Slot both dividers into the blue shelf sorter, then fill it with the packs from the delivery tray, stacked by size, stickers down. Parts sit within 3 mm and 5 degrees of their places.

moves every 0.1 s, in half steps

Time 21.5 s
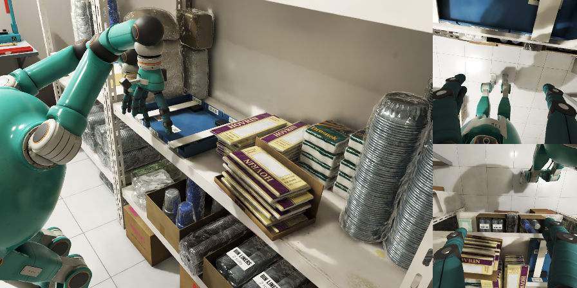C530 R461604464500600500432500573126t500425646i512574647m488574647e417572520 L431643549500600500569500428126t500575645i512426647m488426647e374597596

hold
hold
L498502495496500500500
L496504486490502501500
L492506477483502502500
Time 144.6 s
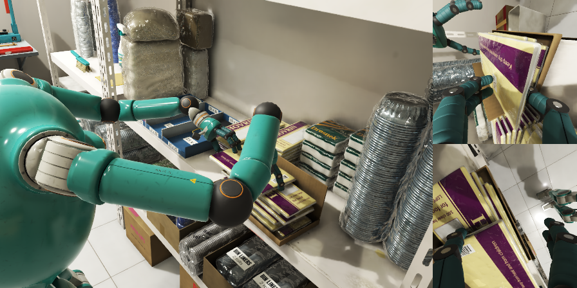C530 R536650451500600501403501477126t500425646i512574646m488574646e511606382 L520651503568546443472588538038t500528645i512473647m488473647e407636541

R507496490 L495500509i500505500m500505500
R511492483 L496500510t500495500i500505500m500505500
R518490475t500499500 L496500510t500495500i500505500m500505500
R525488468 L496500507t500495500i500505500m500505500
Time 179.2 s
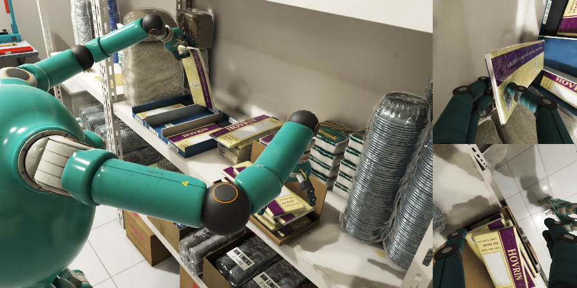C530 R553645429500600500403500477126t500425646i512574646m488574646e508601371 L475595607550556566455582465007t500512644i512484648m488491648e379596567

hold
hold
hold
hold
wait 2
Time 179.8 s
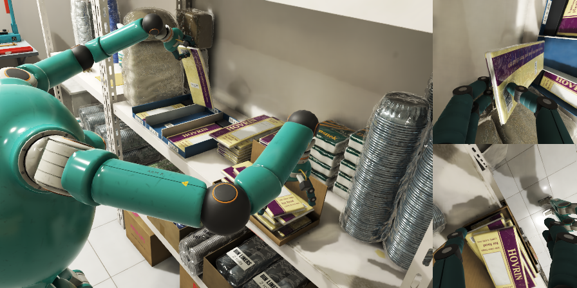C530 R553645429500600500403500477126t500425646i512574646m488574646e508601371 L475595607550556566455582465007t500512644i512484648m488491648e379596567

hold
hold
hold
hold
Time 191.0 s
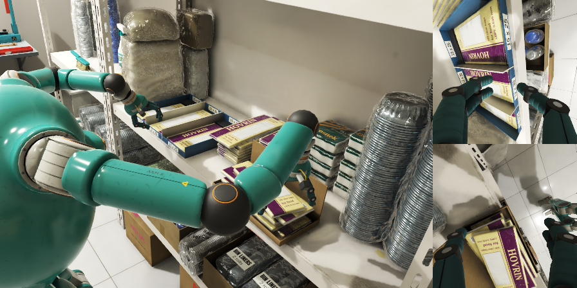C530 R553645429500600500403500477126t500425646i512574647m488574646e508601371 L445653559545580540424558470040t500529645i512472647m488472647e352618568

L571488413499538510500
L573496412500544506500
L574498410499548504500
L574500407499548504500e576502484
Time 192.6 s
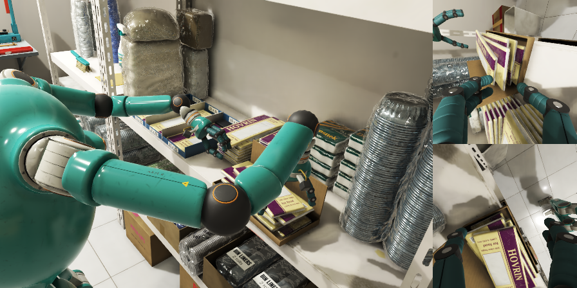C530 R553645429500600500403500477126t500425646i512574646m488574646e508601371 L513655511567547443470588538040t500529645i512472647m488472647e400635548

L523508499
L510506501
hold
hold
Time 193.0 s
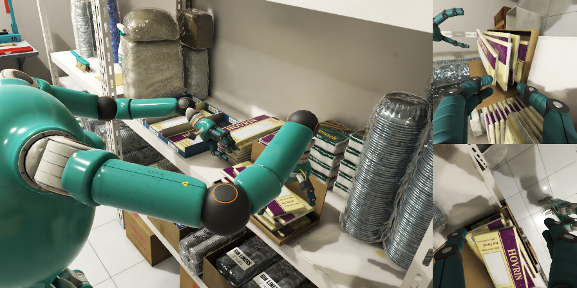C530 R553645429500600500403500477126t500425646i512574646m488574646e508601371 L517656511567546442473589538040t500529645i512472647m488472647e403636545

hold
R499508501 L503500497
R494516503 L505502491
R492528506 L508504483
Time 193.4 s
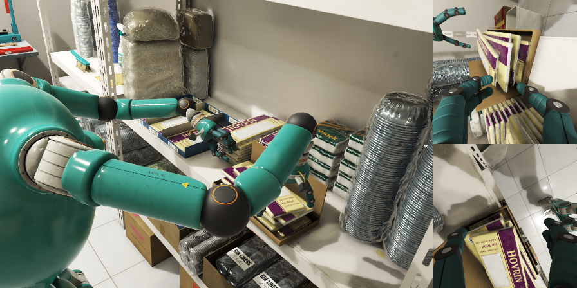C530 R552647430500600500403500477126t500425646i512574647m488574646e508602371 L517656509567546442472588538040t500529645i512472647m488472647e403636545

R487538507 L511506477501498501500
R485542510 L511506474
R486538512 L511504474
R488526516 L509504481
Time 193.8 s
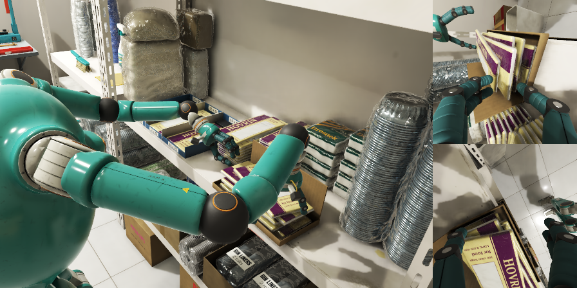C530 R549656432500600500403500477126t500425646i512574647m488574646e508605370 L520657504567546442472588538040t500529645i512472647m488472647e406636543

R486516523 L505504489
R487506531
R485502539 L500502497501500499500
R484500543
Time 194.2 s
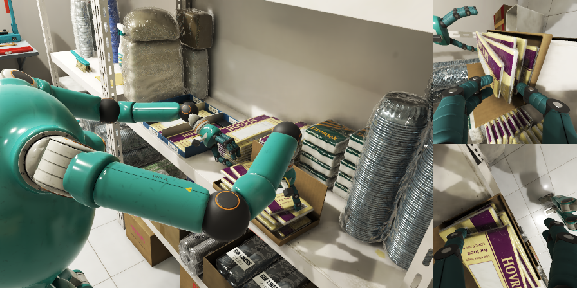C530 R547657439500600500403500477126t500424645i512574646m488574646e509607374 L520658503568546443472588538040t500529645i512472647m488472647e406636542

R484500543
R484500543
R483502544t500501500
R484502543
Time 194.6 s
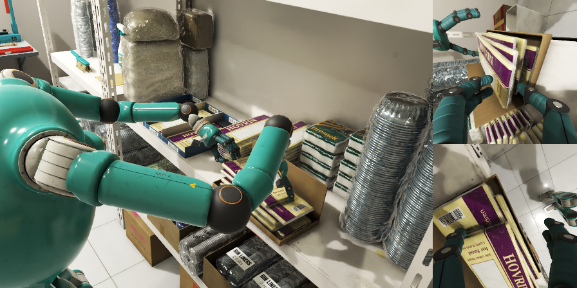C530 R543657448500600500403500477126t500424645i512574646m488574646e510609381 L520658503568546443472588538040t500529645i512472647m488472647e406636542

R484500543
R484500540
R488500536t500502501e505496530
R491502527
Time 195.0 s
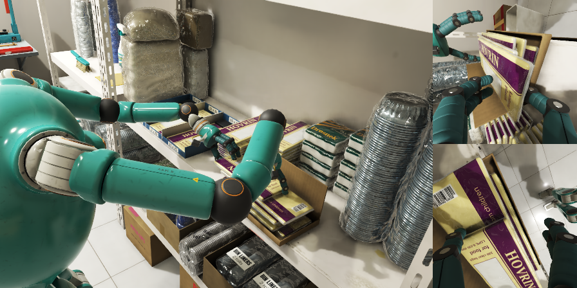C530 R541657456500600500403500477126t500424645i512574647m488574646e511610388 L520658503568546443472588538040t500529645i512472647m488472647e406636542

R495502517
R496502507t500502501
R497500503t500503501
R499500501499498501500
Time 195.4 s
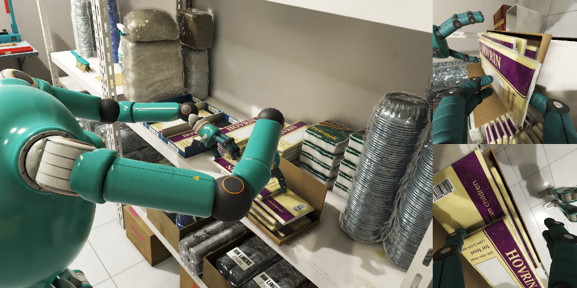C530 R540657458500600500403500477126t500424645i512574646m488574646e511610389 L520658503568546443472588538040t500529645i512472647m488472647e406636542

hold
hold
Rt500502501
Lt500499500
hold
hold
hold
hold
Rt500502501
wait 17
Lt500500501
hold
Lt500495500i500505500m500505500
R501500499 L499500501t500493499
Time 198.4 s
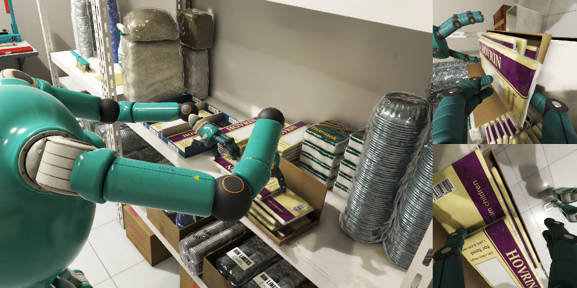C530 R540657458500600500403500477126t500425646i512574646m488574646e511610390 L520658503568546443472588538039t500529646i512473647m488473647e406636542

R503498494 L494500503500498500500t500493499i500505500m500505500
R508494486 L492500506t500494500i500505500m500505500
R512492478t500499500 L489500506499498499500t500495500i500505500m500505500
R519488468 L489498506497498500500t500495500i500505500m500505500
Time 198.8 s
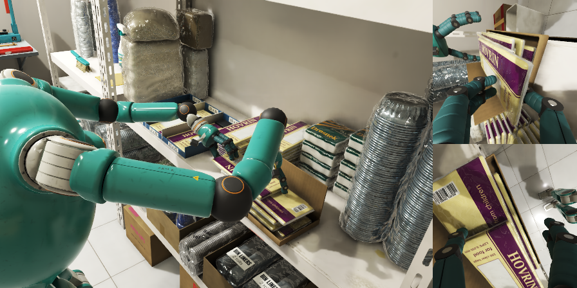C530 R541656455500600500403500476126t500426646i512574646m488574646e511609388 L519658504569546443472588538025t500521646i512479647m488479647e404637543

R523486456 L492500506t500494500i500505500m500505500
R527484446 L496500504500498500500t500494500i500505500m500505500
R528484441 L497502503t500494500i500505500m500505500
R528482441 L497500503t500493499i500505500m500505500
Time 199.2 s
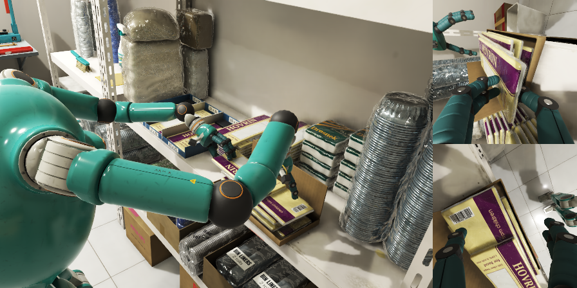C530 R547653444500600500403500476126t500425646i512574646m488574646e510606380 L518658505569546444472588537015t500516646i512483647m488485647e403638544

R528484441 L497500503t500493499i500506499m500505500
R525486444 Lt500498499i500507499m500506500
R520486453 L497502503t500498499i500508499m500507499
R516490466 Li500503499m500508499
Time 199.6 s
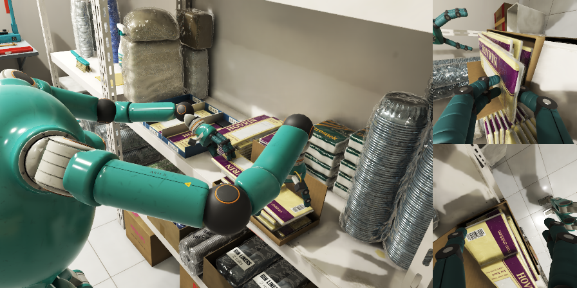C530 R552649433499600500403499476126t500425646i512574647m488574646e509603373 L517658505569545444472589537014t500517647i512485648m488487648e402638544

R511494477 Lm500508499
Lt500495498i500505498m500504498
Lt500491497i500508498m500506497
Lt500487495i500511497m500509496
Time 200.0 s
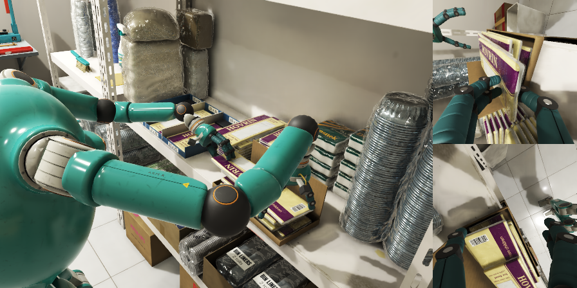C530 R553649430499600500403499476126t500425646i512574646m488574646e508602372 L517658505569545444472589537013t500517647i512486648m488488648e402638544

Lt500486494i500512496m500511496
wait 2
Lm500510496
Li500510496
hold
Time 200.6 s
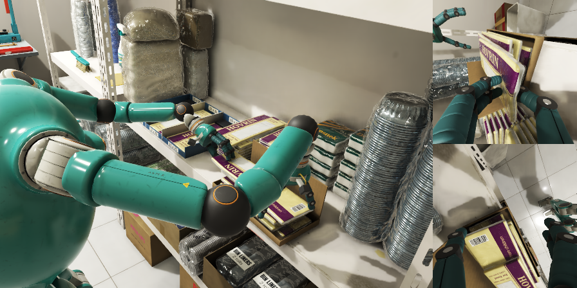C530 R553649430500600500403499476126t500425646i512574647m488574646e508602372 L517658505569545444472589537010t500515646i512487647m488489647e402638544

L501496501t500489496m500509497
L501490499501500501500i500508497m500508497
L501478499503500503500t500490496
L503466497504502504500
